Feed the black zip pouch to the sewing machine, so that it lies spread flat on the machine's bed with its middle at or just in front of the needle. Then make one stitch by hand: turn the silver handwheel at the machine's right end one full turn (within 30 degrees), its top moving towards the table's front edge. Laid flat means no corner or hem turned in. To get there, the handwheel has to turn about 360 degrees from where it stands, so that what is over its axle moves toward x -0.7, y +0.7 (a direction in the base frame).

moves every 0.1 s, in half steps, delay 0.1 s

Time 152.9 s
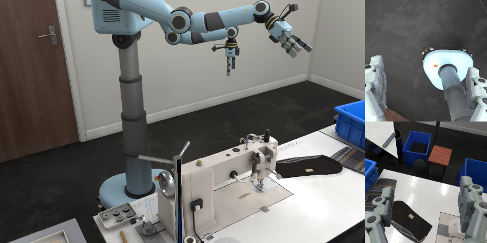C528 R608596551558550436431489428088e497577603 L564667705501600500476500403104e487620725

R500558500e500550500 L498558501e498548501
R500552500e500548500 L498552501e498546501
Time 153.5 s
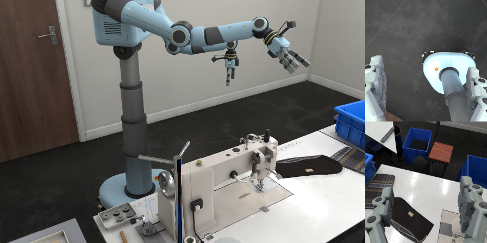C528 R608612552558550436431489428088e497592603 L564683705501600500476500403104e487634725

R500542500e500546500 L500544500e500546500
R498544501e500548500 L498544501e500546500
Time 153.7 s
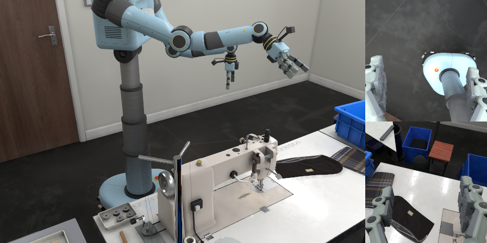C528 R608616551558550436431489428088e497596603 L564687705501600500476500403104e487639725

R500544500e500548500 L500544500e500546500
R500546500e500548500 L500544500e500546500
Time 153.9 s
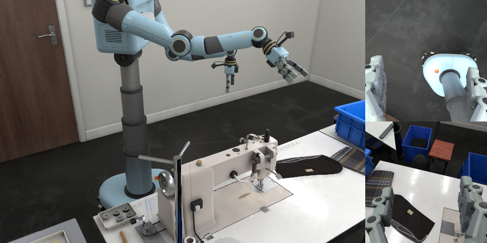C528 R608621552558550436431489428088e497601603 L564693705501600500476500403104e487643725

R498548501e500548500 L498546501e500546500
R498542501e500548500 L498542501e500544500
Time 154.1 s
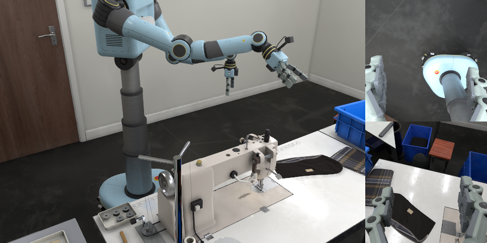C528 R608625551558550436431489428088e497606603 L564696705501600500476500403104e487648725

R498540501e500546500 L498542501e500544500
R500542500e500546500 L500542500e500544500
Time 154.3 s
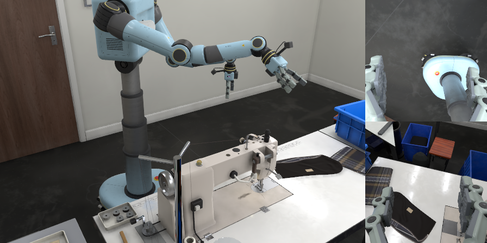C528 R608631552558550436431489428088e497610603 L564702705501600500476500403104e487652725

R500542500e500548500 L500542500e502546499
R500544500e500550500 L500544500e500548500
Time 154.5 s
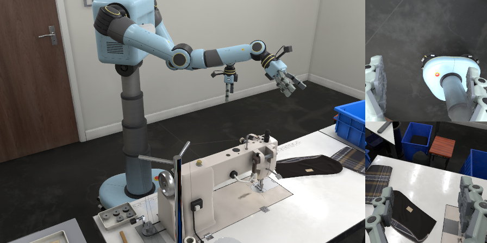C528 R608634552558550436431489428088e497615603 L564705705501600500476500403104e487657725

R498544501e500552500 L498544501e500548500
R498544501e500550500 L498544501e500546500
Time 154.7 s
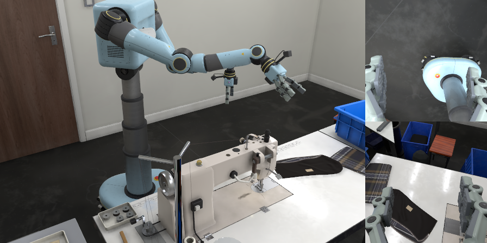C528 R608638551558550436431489428088e497620603 L564710705501600500476500403104e487662725

R498540501e500548500 L500540500e502544499
R500534500e502546499 L500534500e502544499
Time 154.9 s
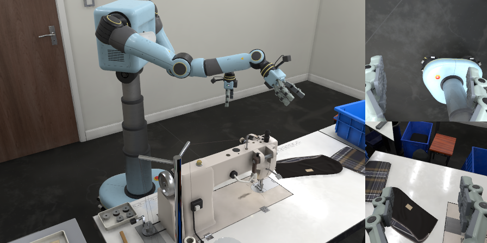C528 R608643552558550436431489428088e497625603 L564714705501600500476500403104e487666725

R500524500e502540499 L500524500e502540499
R500510500e502524499 Le502524499
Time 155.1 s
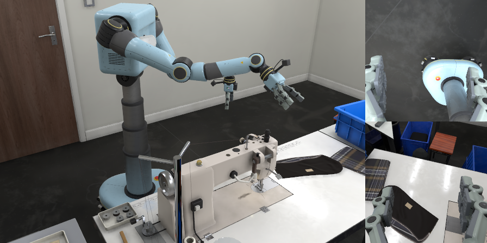C528 R608646551558550436431489428088e497630603 L564717705501600500476500403104e487670725

L500502500
hold
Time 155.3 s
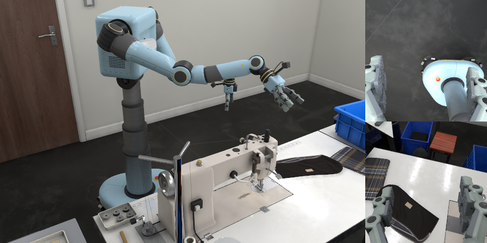C528 R608647551558550436431489428088e497631603 L564718705501600500476500403104e487671725

hold
hold
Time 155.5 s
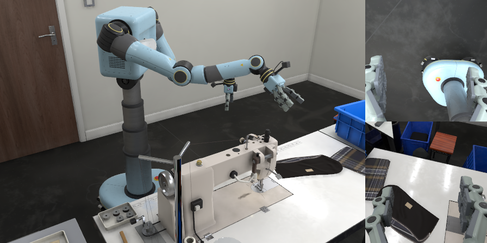C528 R608647551558550436431489428088e497630603 L564718705501600500476500403104e487671725

R498502501 L498502501
R498506501 L497506499
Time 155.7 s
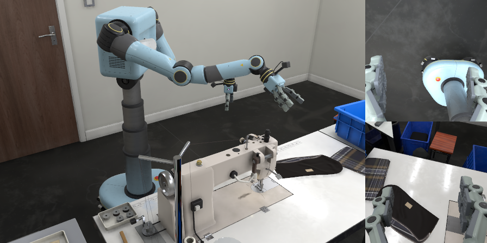C528 R608647551558550436431489428088e497630603 L564718705501600500476500403104e487671725

R498516501e500518500 L497516499e500516500
R500528500e500532500 L500528500e500530500
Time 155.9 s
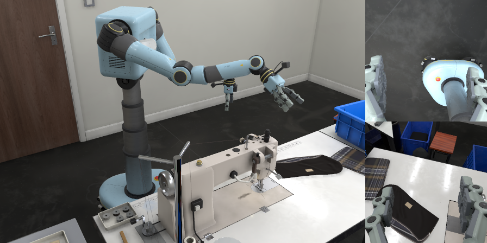C528 R608648552558550436431489428088e497631603 L564719705501600500476500403104e487672725

R500540500e502548499 L498538501e500542500
R500544500e500550500 L500544500e500546500
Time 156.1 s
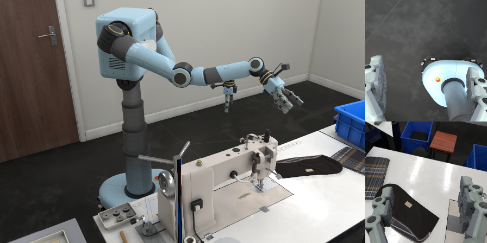C528 R608652552558550436431489428088e497636603 L564723705501600500476500403104e487676725

R498554501e500554500 L498554501e500548500
R498554501e500554500 L500554500e500548500
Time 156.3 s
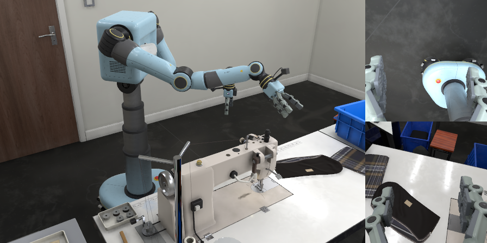C528 R608658552558550436431489428088e497641603 L564729705501600500476500403104e487681725

R500552500e500554500 L500552500e500548500
R500546500e502554499 L498546501e500548500
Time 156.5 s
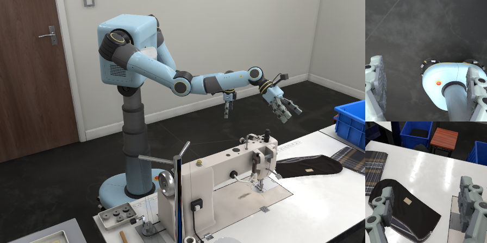C528 R608662552558550436431489428088e498647603 L564733705501600500476500403104e487686725

R497548499e502554499 L498546501e500548500
R498542501e502552499 L498542501e502546499
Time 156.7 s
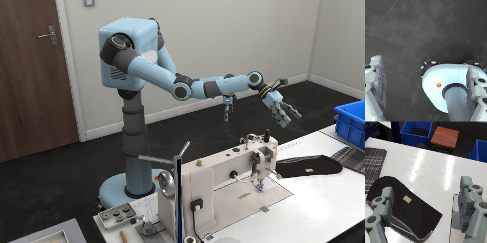C528 R608668552558550436431489428088e498652603 L564739705501600500476500403104e487691725

R500542500e503550501 L500540500e502546499
R500540500e504550500 L498542501e502546499
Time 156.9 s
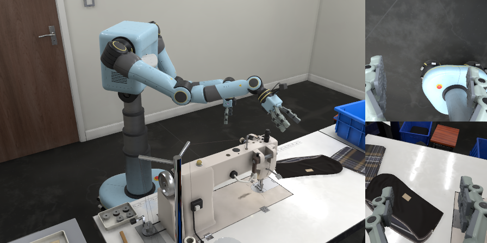C528 R608672552558550436431489428088e498657603 L564743705501600500476500403104e487695725

R500542500e502552499 L498544501e502546499
R498542501e503552501 L498542501e502546499
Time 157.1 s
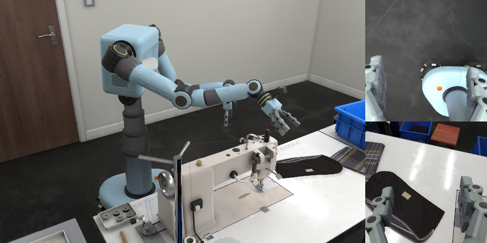C528 R608675551558550436431489428088e498663603 L564746705500600500476500403104e487700725

R500544500e503552501 L500542500500500500500e502546499
R500542500e504552500 L500540500e502546499
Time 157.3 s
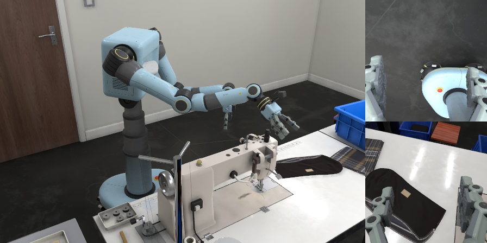C528 R608680552558550436431489428088e498668603 L564751706500600500476500403104e487704725

R500542500e504552500 L500542500e502548499
R498540501e503554501 L500542500e502548499
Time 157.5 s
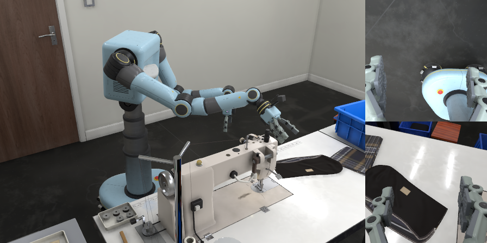C528 R608685551558550436431489428088e498673603 L564756705500600500476500403104e487709725

R498542501e503554501 L498544501e502548499
R500542500e504554500 L500542500e502548499
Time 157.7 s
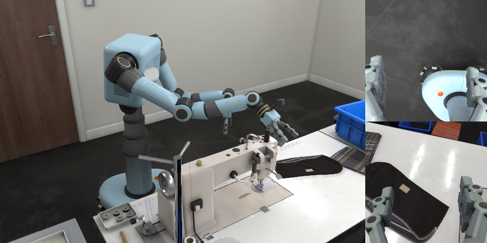C528 R608690552558550436431489428088e499679603 L564761706500600500476500403104e487714725

R500544500e504554500 L500544500e502548499
R500542500e504554500 L500542500e502548499
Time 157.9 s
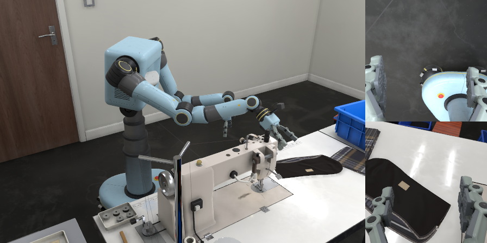C528 R608693551558550436431489428088e499684603 L564764706500600500476500403104e487719725

R498540501e504554500 L500540500e502548499
R498536501e504554500 L500538500e502548499
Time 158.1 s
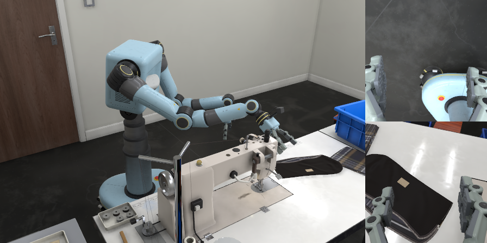C528 R608697551558550436431489428088e499690603 L564768706500600500476500403104e487724725

R498532501e504552500 L500534500e504548499
R500522500e506546500 L500524500e504544499
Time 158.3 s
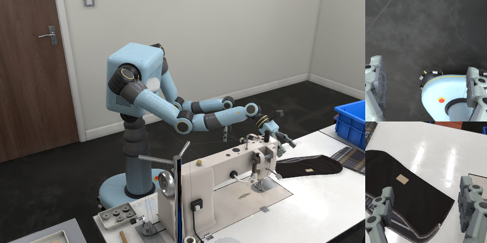C528 R608701552558550436431489428088e500695603 L564772706500600500476500403104e487728725

R500510500e504528500 L502512499e504526499
R500500500
